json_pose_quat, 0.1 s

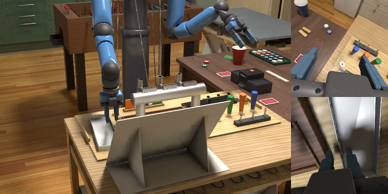R 605 -209 50, 0 0 -100, 10 -100 0, 30. L 392 478 302, 63 44 -64, 57 -82 0, 94. Base. Camera 2126 -322 838, -90 15 -41, 17 99 1
{"right": {"position": [0.605, -0.209, 0.050], "rotation": [0.001, 0.999, 0.048, -0.002], "gripper": 0.030}, "left": {"position": [0.392, 0.478, 0.302], "rotation": [0.127, -0.866, -0.270, -0.402], "gripper": 0.094}, "base": [0.000, 0.000, 0.000]}

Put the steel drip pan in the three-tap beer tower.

{"right": {"position": [0.605, -0.209, 0.041], "rotation": [0.001, 0.999, 0.048, -0.001]}}
